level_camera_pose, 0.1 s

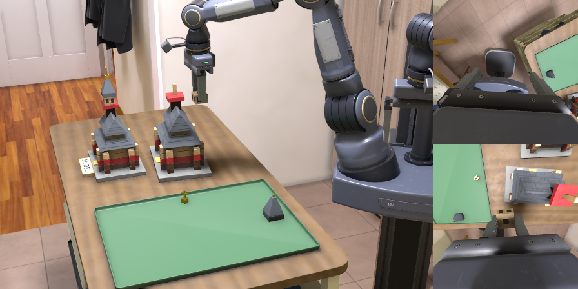R -58 574 1586, 0 100 0, -36 1 93, 35. L 409 519 1145, 0 100 0, -97 0 25, 110. Base. Camera 838, -1 42 91, 100 1 0
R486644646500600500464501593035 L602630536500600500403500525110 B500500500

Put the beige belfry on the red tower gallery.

R478639658500600500469500595024
